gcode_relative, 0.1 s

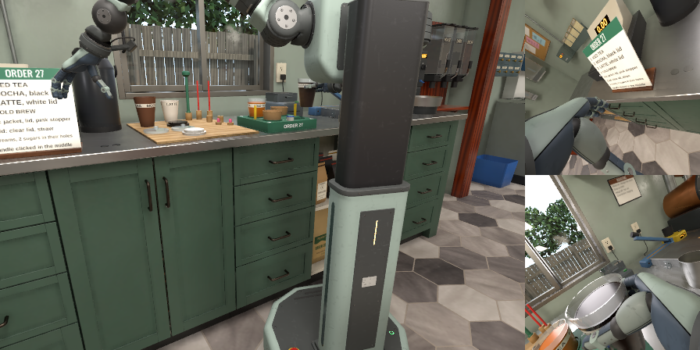R 495 -46 1090, 50 84 -19, 86 -51 0, 77, tips 12 -9 103, 17 84 106, 3 78 106, -10 79 102. L 29 722 1079, 1 0 -100, -35 -94 0, 81, tips 13 22 97, 18 -100 98, 3 -101 99, -11 -101 95. Base. Camera -830 489 1131, 92 -23 -30, -24 -97 1

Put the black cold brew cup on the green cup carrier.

T1 G91 G1 X3.1 Y10.1 Z-5.1 A-0.1 B0.0 C0.7 S61.8
